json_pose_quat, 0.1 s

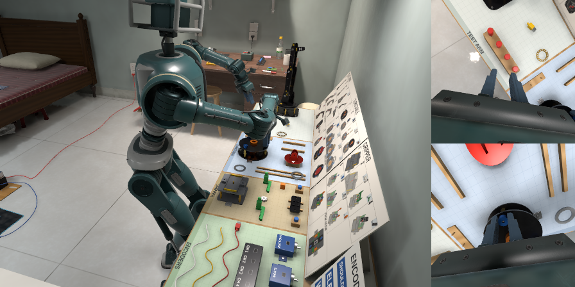R 438 102 846, 1 0 -100, -47 -88 0, 19. L 388 404 934, 39 19 -90, 45 -89 1, 27. Base. Camera 188 -1161 1547, 1 87 -49, 100 0 2
{"right": {"position": [0.438, 0.102, 0.846], "rotation": [0.001, 0.970, -0.241, 0.005], "gripper": 0.019}, "left": {"position": [0.388, 0.404, 0.934], "rotation": [0.049, -0.948, -0.228, -0.215], "gripper": 0.027}, "base": [0.000, 0.000, 0.000]}

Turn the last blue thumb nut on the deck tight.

{"right": {"position": [0.438, 0.102, 0.847], "rotation": [0.001, 0.936, -0.351, 0.005], "gripper": 0.010}, "left": {"position": [0.388, 0.404, 0.935]}}
